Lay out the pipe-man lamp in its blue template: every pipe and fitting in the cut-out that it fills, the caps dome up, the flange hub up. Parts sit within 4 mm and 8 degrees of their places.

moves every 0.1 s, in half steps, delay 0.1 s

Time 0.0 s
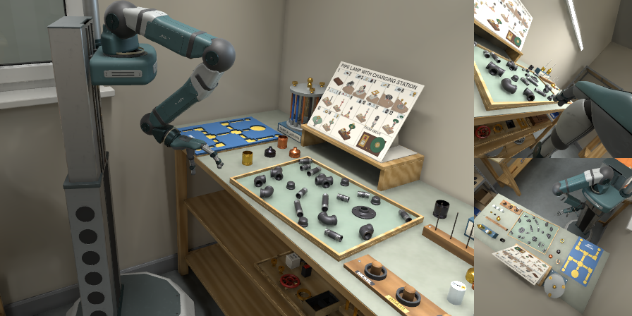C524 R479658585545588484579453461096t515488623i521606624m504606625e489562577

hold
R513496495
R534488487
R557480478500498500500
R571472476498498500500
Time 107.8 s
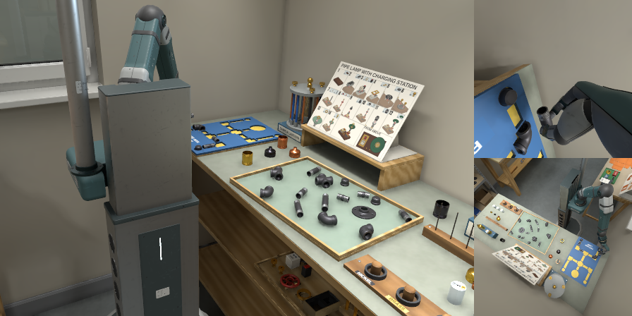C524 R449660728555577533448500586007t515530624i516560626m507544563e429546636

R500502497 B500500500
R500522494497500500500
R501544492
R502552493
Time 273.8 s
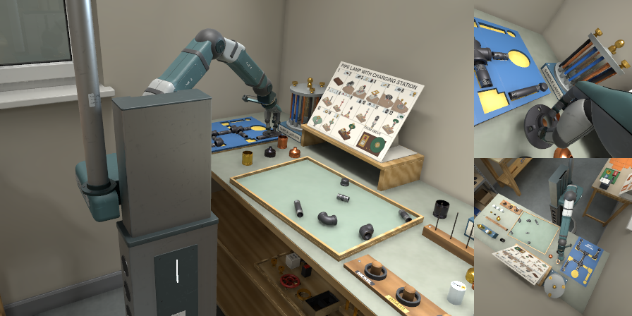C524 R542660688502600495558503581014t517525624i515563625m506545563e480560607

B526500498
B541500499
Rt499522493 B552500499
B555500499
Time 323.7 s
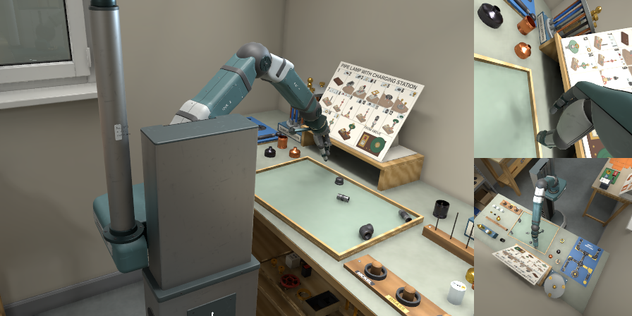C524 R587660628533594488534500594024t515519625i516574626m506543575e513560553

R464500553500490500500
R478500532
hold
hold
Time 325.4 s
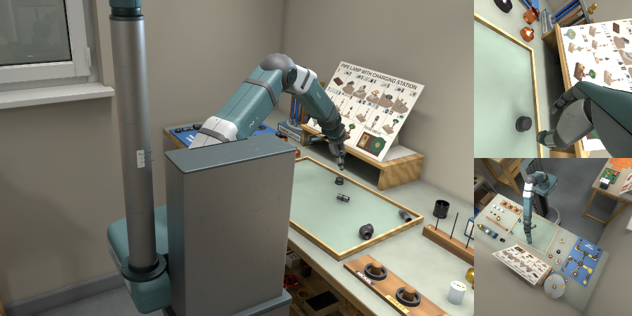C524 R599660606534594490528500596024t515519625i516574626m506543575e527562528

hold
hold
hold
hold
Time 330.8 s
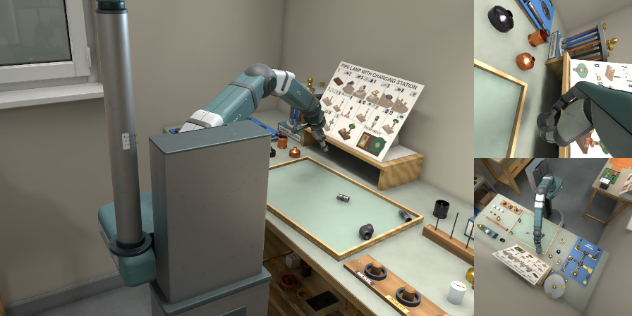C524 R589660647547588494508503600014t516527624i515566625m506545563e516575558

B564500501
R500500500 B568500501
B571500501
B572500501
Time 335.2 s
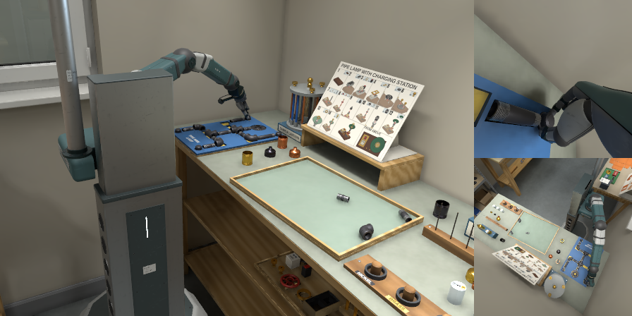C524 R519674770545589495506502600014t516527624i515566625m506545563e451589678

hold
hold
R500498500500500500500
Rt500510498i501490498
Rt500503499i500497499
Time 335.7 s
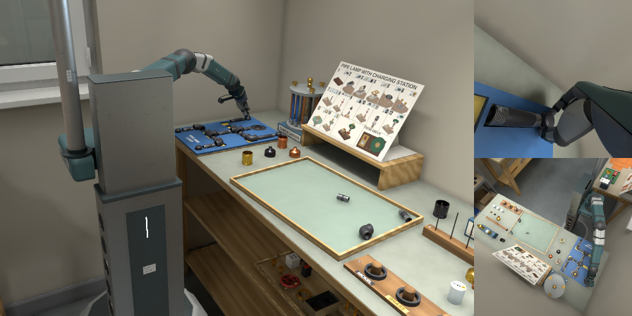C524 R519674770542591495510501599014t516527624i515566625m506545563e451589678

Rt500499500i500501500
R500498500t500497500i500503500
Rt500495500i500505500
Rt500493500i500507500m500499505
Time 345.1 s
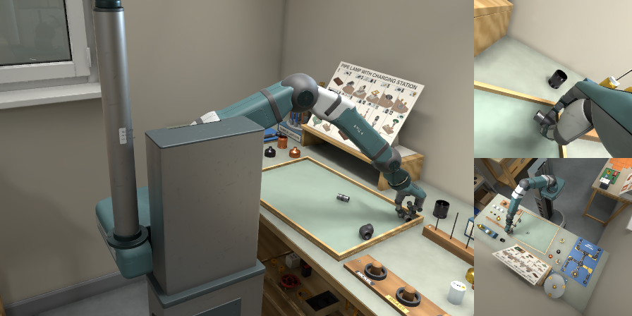C524 R638675548499599510599500511006t516531624i516561625m506544571e541572519

Rm500500497
hold
R500490500m500500497
R500474500
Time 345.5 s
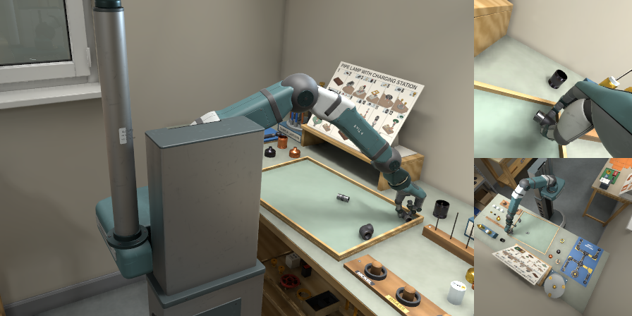C524 R638675548499599510599500511006t515531624i516561625m506544567e541572519

R497456503m500500497
R491440508500498500500
R476440524501496502500
R454452545501494502500t502513497m500501498
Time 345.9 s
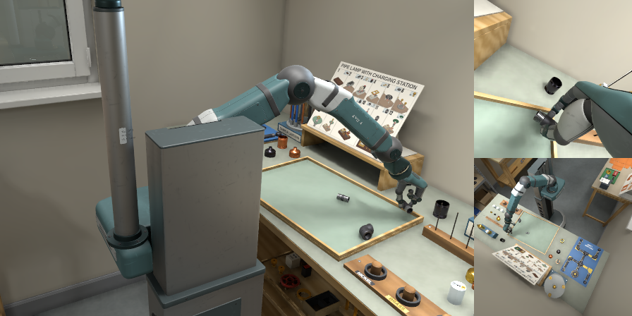C524 R637665549499599510599500511006t515531624i516561625m506544564e538567518

R437472562503492500500
R429488571503490500500
R425498575504488502500
R423500576503488503500
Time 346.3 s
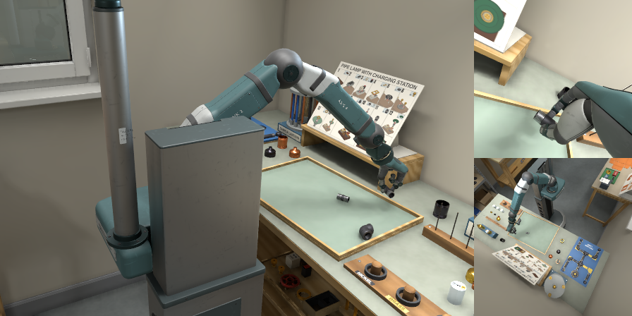C524 R624660562498599512598500518007t516531624i516561625m506545562e530558522

R425500578503488503500
R425500578504486502500
R423500576504486502500
R423498576504486502500
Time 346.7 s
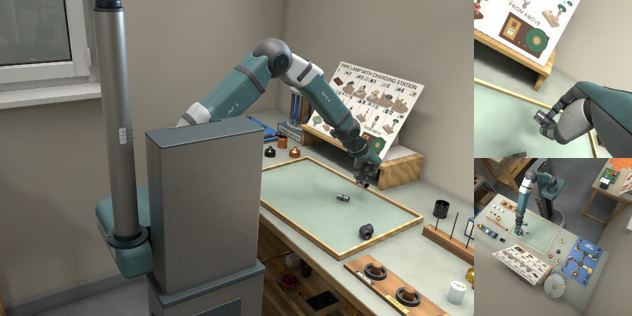C524 R608660578496599514596500527007t516531624i516561625m506545562e523553528

R422500578504486502500
R423500579504486502500
R425500578503486503500
R425500578503486503500
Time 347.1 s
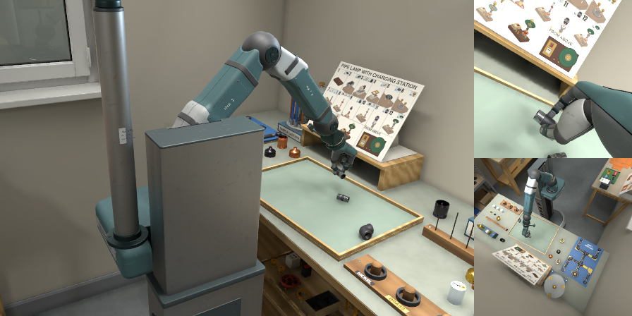C524 R592660594493598516593500537007t516531624i516561625m506545562e517550533

R426500574503486503500
R431500567504486502500
R439498561503488500500
R446498554501490502500
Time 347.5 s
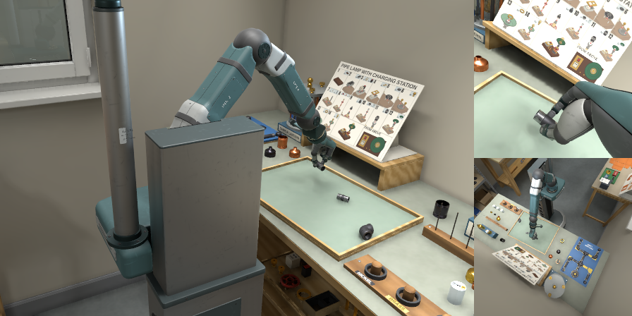C524 R577660608491598517589500546007t516531624i516561625m506545562e511549539

R460500540501492502500
R480500520
hold
hold
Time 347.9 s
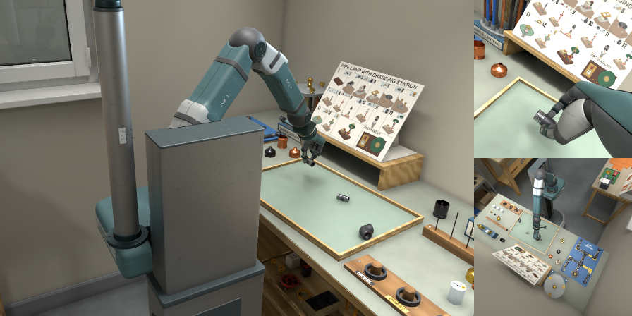C524 R570660614489598517587501550007t516531624i516561625m506545562e508549542

R498500501
hold
hold
R498500501
hold
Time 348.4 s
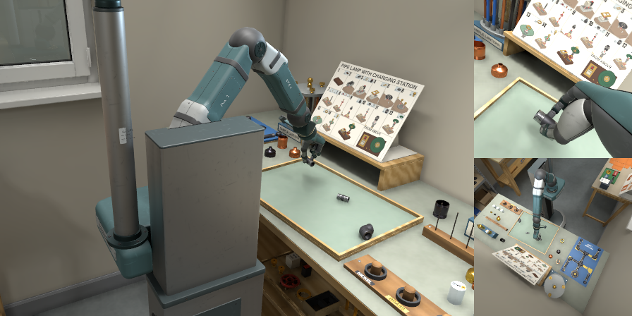C524 R570660614489598517587501550007t516531624i516561625m506545562e508549542

hold
hold
B502500500
B507500500
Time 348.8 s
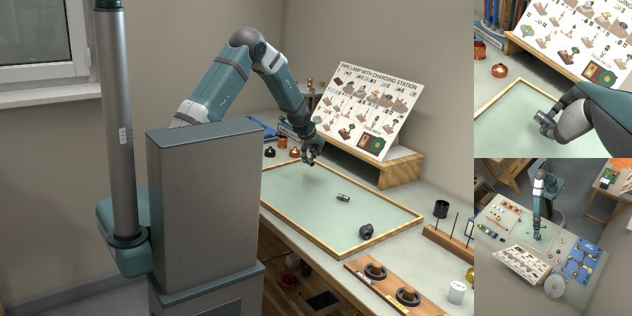C524 R570660615489598518587501550007t516531624i516561625m506545562e508549542

B514500500
B522500500
B530500500
B537500501
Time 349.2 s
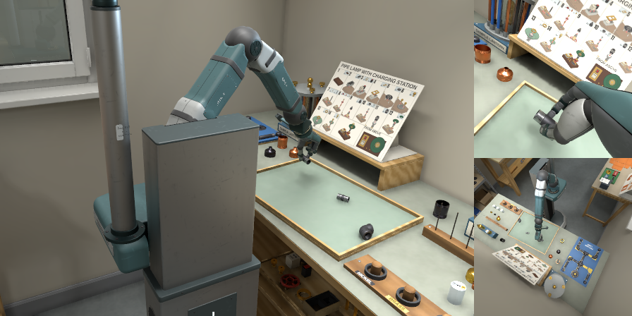C524 R567660621489598518587501550007t516531624i516561625m506545562e505549547

B543500501
B549500501
B555500501
B560500501
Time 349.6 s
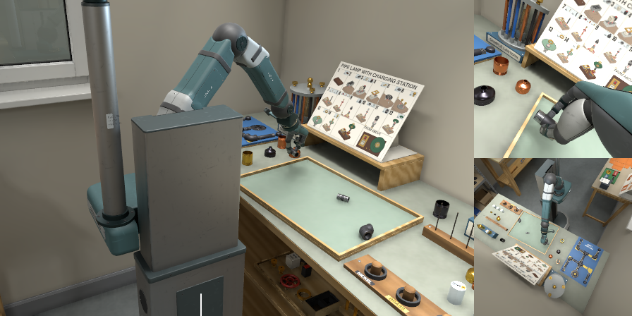C524 R557660637489598518586501550007t516531624i516561625m506545562e496549562

B564500501
B567500501
B570500501
B572500501
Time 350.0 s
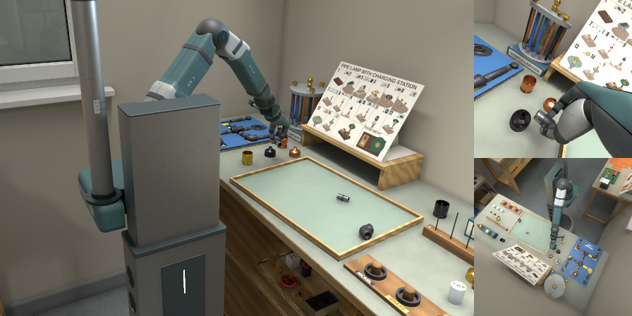C524 R543660661489598518586501550007t516531624i516561625m506545562e483549586

B573500501
B574500501
B574500501
B572500501
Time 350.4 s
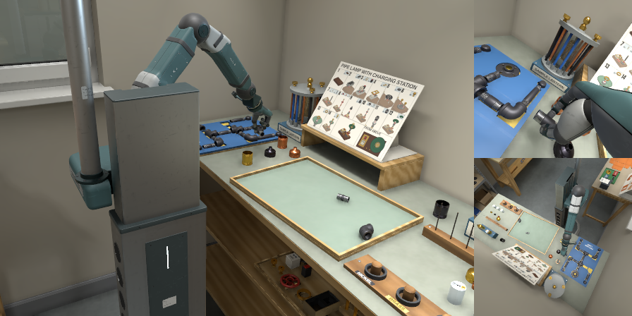C524 R527660689489598517586501551007t516531624i516561625m506545562e467549613

B569500501
B566500501
B563500501
B559500501
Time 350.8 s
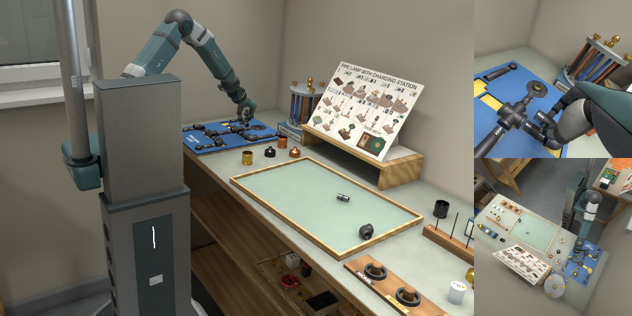C524 R512660714489598517586501551007t516531624i516561625m506545562e452549638

Rt502513496i501489497 B554500501
B548500501
B541500501
B534500501
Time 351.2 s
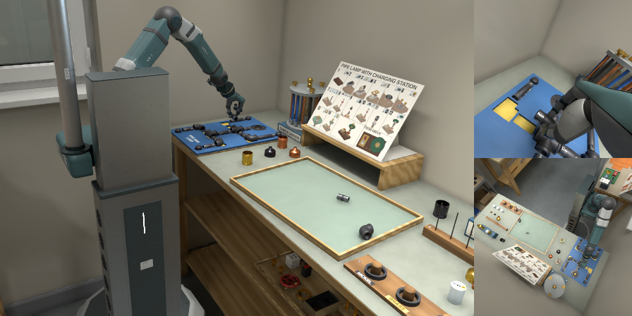C524 R500660734489598517586501551006t516532624i515562625m506545562e440549659

B528500500
B521500500
B513500500
hold
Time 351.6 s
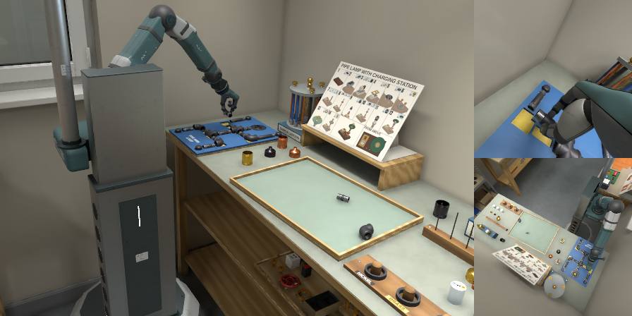C524 R494660743489598517586501551006t516532624i515562626m506545562e434549669

hold
hold
hold
hold
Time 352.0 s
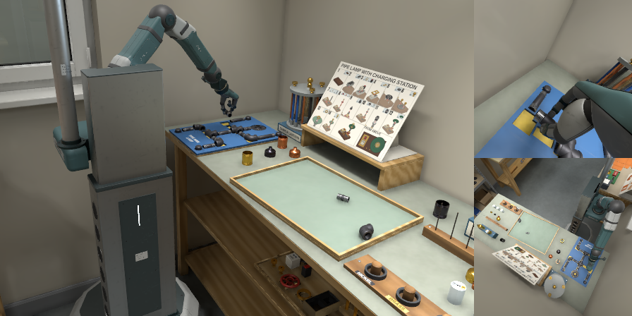C524 R494660744489598517586501551006t516532624i515562626m506545562e433549670

R511510488498496494500
R522522476495492491500
R517536480495494494500
R509544489497496497500t500511497i502487496
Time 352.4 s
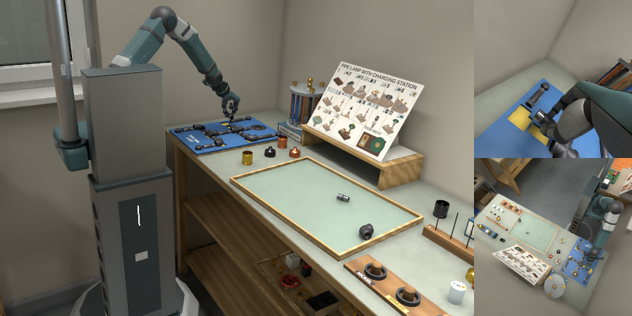C524 R497663741492599515584499554006t516532624i515562626m506545562e435550670

R502542496
R502534499
R500528500
R500520500
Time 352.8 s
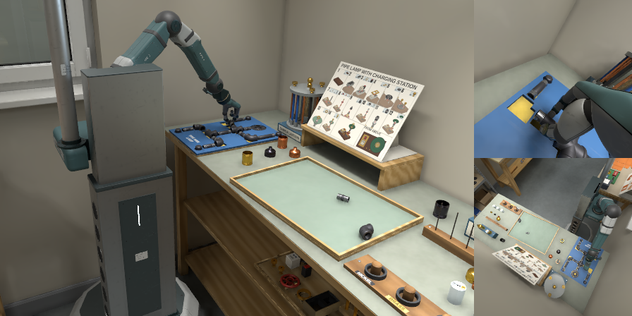C524 R498672740493599514584498555007t516532624i515561625m506545562e438554673

R500512500
R502504499
R502500496502502499500
R502498493
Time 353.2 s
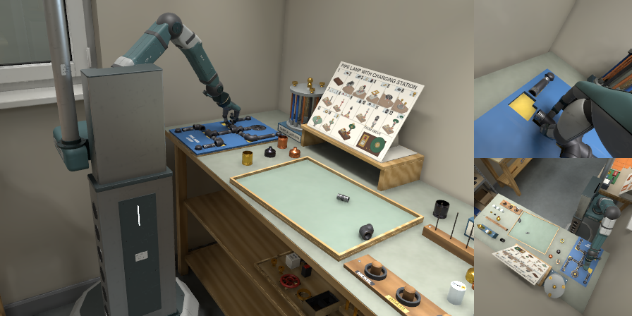C524 R498674740493599514584498555007t516531624i515561625m506545562e439556674

R503500495
hold
R500502497
R499504498
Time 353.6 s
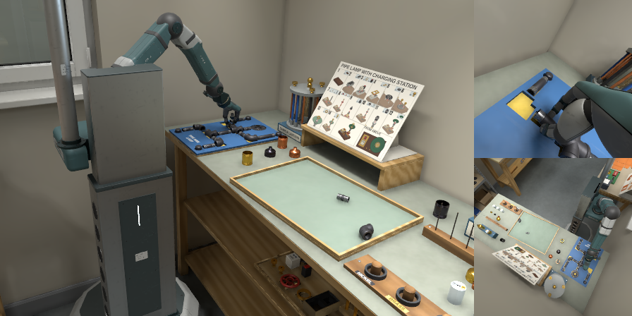C524 R499674739494599515584497554007t516531624i515561625m506545562e439556674

hold
hold
hold
Rt500506498i501494498
Rt499500500i500499500
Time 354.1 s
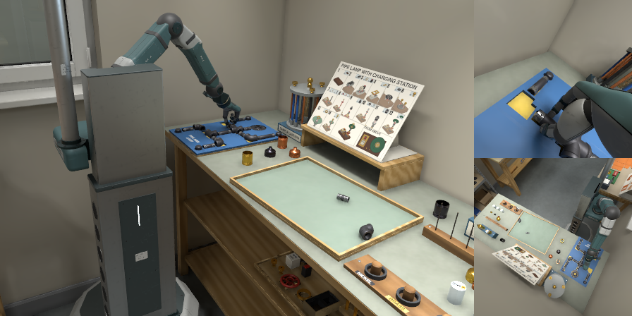C524 R498675739494599515584497554006t516532624i515562625m506545562e439556674

Rt500498500i500502500
Rt500496500i500504500
Rt500489500i500511499m500500502
Rt499486500i500511499m500499507
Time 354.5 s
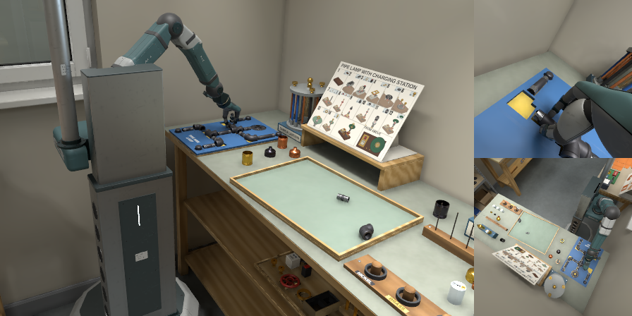C524 R498675739493599515584498554009t517530624i515564626m506545562e440556674

R500500500t499486500i500507500m500498508
Rt498490500m500499507
Rt499493500m500500505
R500498500t499496500m500501504
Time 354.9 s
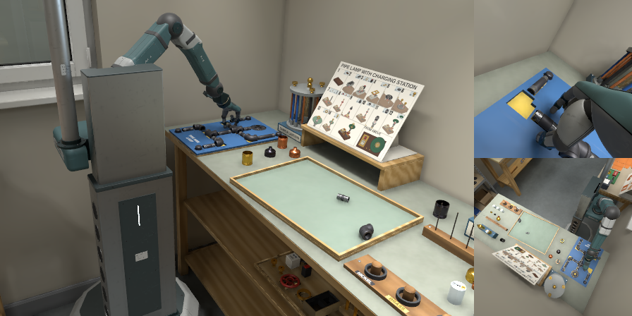C524 R498675739493599515584498554027t516516624i515574625m506543570e440556674

R500484500t499499500
R500460500t500504501
R497442487500502500500t500506501
R493434464501508502500
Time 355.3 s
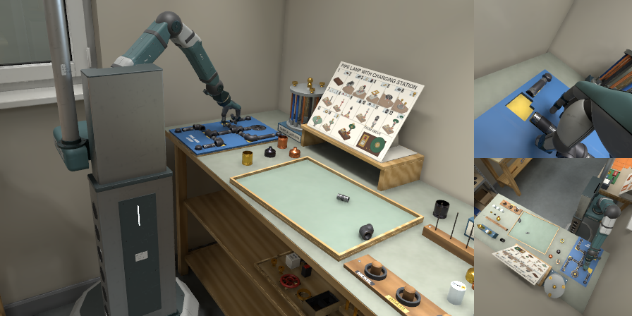C524 R498671739494599515584498554030t515514624i515574625m506544574e438554672

R490446435503514503500t500504500
R486472408504520505500
R484494396504522505500
R485500398504522505500
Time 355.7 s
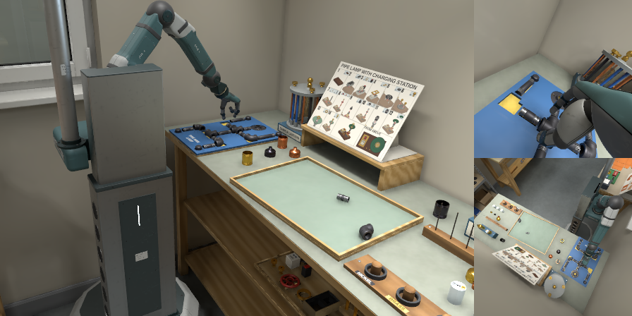C524 R496660726493598517589498546025t515519625i515574625m506544574e432544663

R486500408504520505500
R489500418503520503500
R493502441503514503500
R497502471
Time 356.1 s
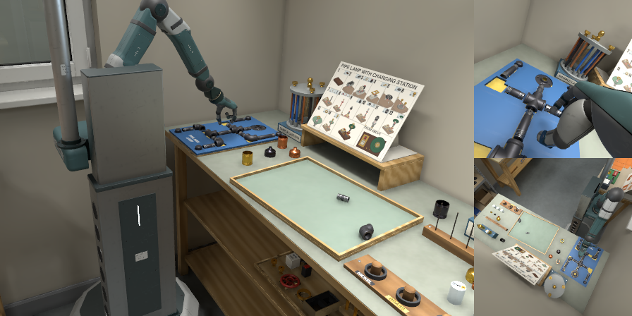C524 R493660707493597522595499532024t515520625i515574625m506544574e429538654

hold
hold
hold
hold
hold
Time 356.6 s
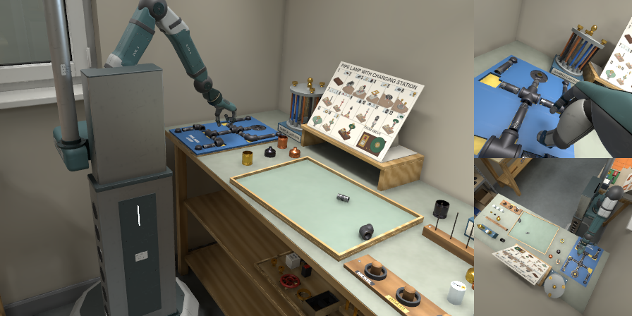C524 R493660704493597522596500529024t515520625i515574625m506544574e429537652

B497500500
R500500500500500500500 B492500500
B486500500
B480500500
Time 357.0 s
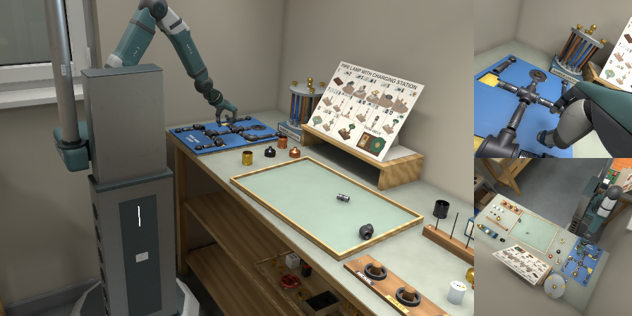C524 R494661702493597522596500529024t515520625i515574625m506544574e429538651

B474500500
B468500500
B463500499
B458500499
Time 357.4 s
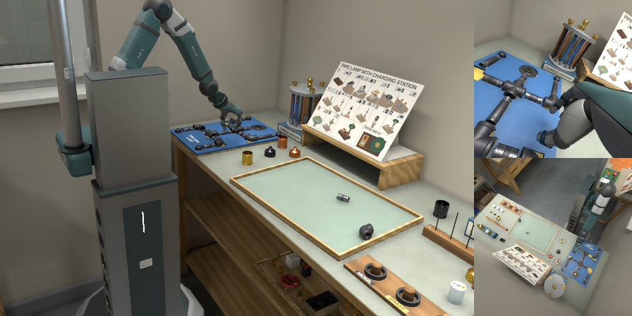C524 R500661692493597522596500529024t515520625i515574625m506544574e435538642

B453500499
B448500499
B444500499
B440500499
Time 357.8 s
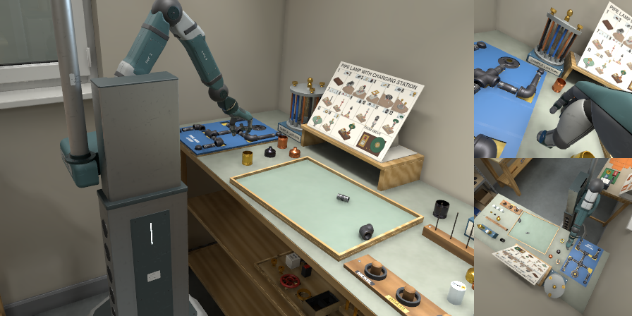C524 R510661674493597522596500529024t515520625i515574625m506544574e445538625

B437500499
B434500499
B431500499
B428500499
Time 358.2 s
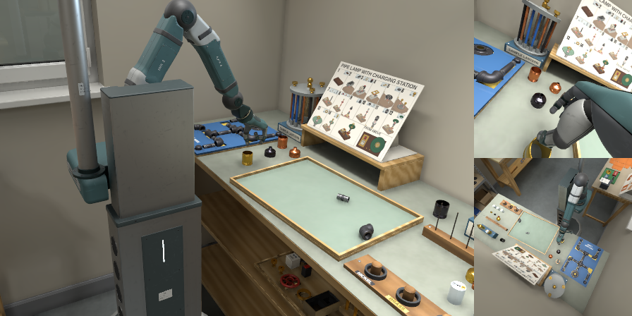C524 R524661650493597522596500529024t515520625i515574625m506544574e458538602

B427500499
B426500499
B425500499
B424500499
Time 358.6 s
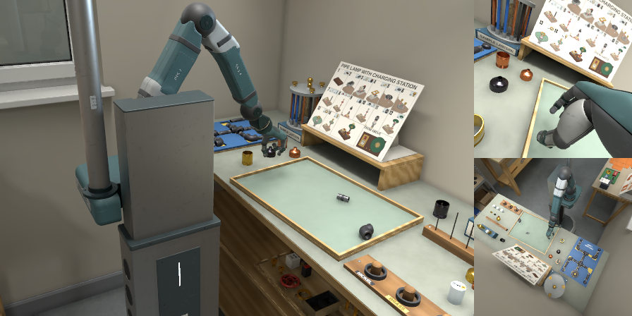C524 R540661623494597522596500528024t515520625i515574625m506544574e474538575

B424500499
B424500499
B426500499
B428500499
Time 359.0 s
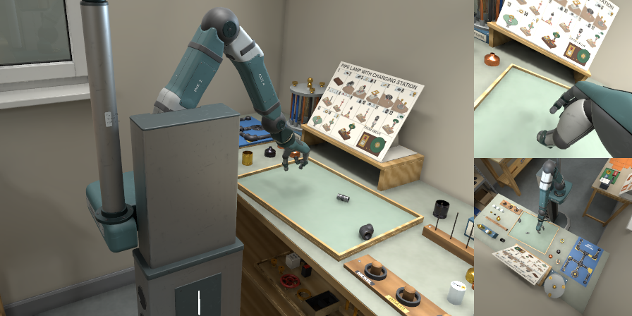C524 R557661595494597522596500528024t515520625i515574625m506544574e490538547

B429500499
B431500499
B434500499
B438500499
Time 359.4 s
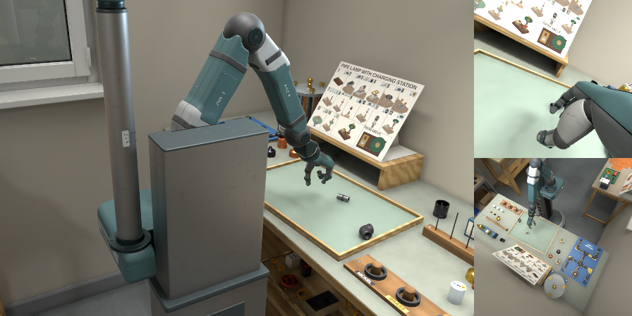C524 R572661568494597522596500528024t515520625i515574625m506544574e505538521

B442500499
B445500499
B449500499
B454500500
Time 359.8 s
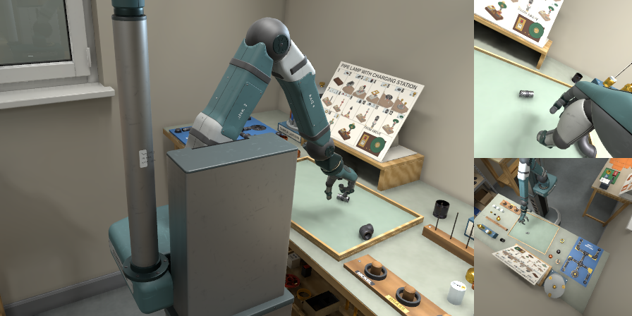C524 R584661547494597522596500528024t515520625i515574625m506544574e518538499

B460500500
B465500500
B470500499
B475500499
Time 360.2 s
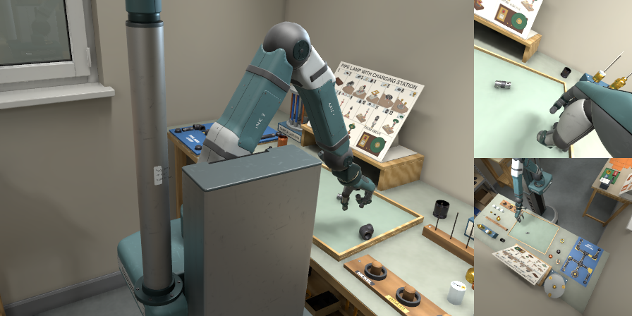C524 R592661532494597522596500528024t515520625i515574625m506544574e527538484

B481500500
B487500500
B494500500
hold
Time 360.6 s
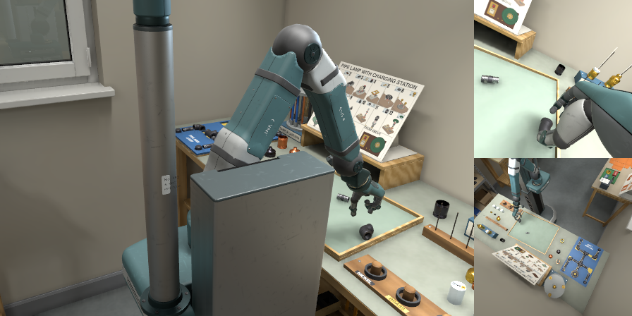C524 R596661526494597522596500527024t515520625i515574625m506544574e531538476

hold
R508506482497500500500
R517514464494502500500
R515530463496502498500
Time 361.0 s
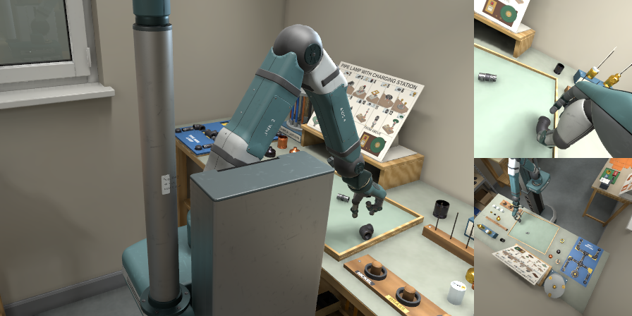C524 R597661523494598521596500527024t515520625i515574625m506544574e532538475

R512544474496502498500
R508548485
R505544493
R500534497
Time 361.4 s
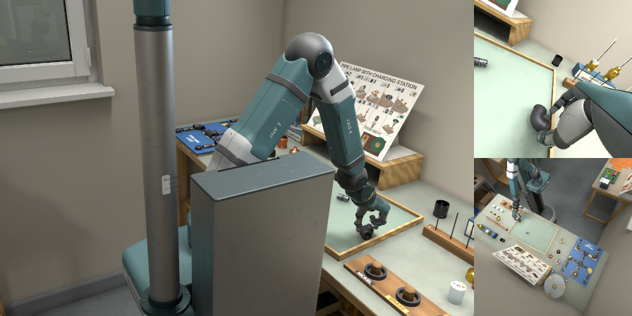C524 R599670519495598519597500526024t515520625i515574625m506544574e538541477

R500526500
R500516500
hold
hold
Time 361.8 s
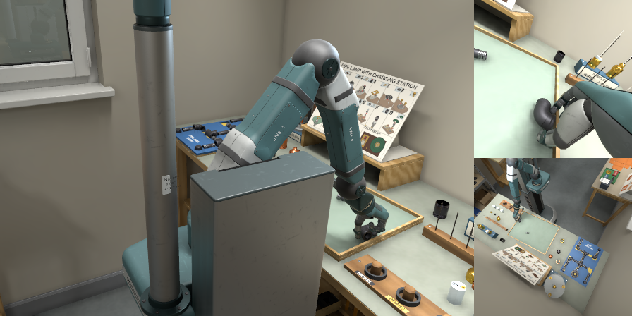C524 R599675519495598519597500526024t515520625i515574625m506544574e542545479

hold
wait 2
R502498499
hold
hold
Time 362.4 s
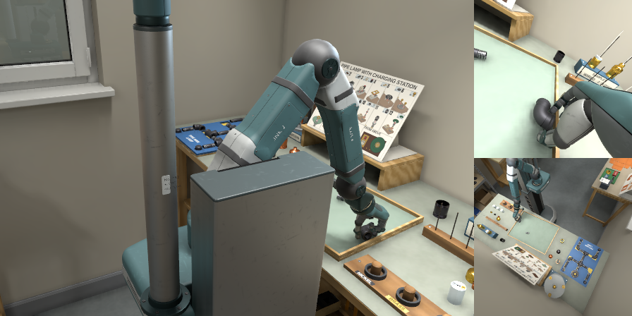C524 R600675519495598519597500526024t515520625i515574625m506544574e542545479

hold
Rt500505500i500495500
hold
Rt500505500i500495500
Rt500505500i500495500
Rt500505500i500495500
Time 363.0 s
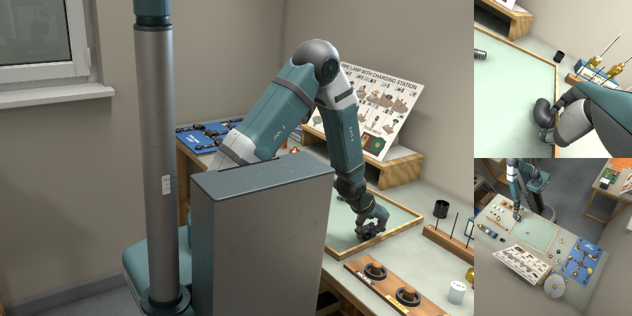C524 R600675519495598519597500526018t515524625i515570625m506544574e542545479

Rt500502500i500495500
Rt501506498i501494498
Rt501513496i502487496m500500497
Rt502520494i503482494
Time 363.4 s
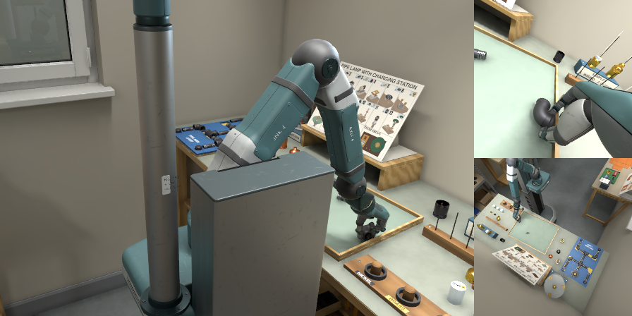C524 R600675519495598519597500526015t515526625i515567626m506544574e542545479

Ri502483495m500500497
Rm500500497
Rm500500497
Rm500500497
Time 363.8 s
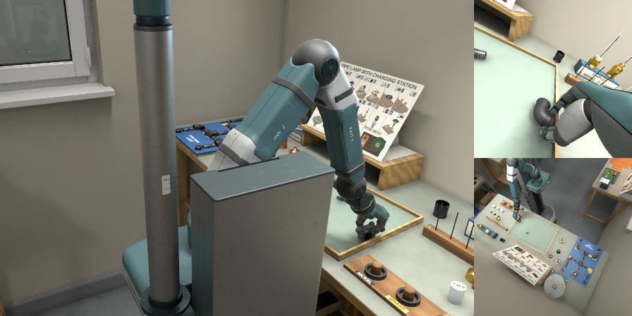C524 R600675519495598519597500526013t515527624i516566625m507544570e542545479

hold
Rt501518495m500500497
R500490500
R500474500
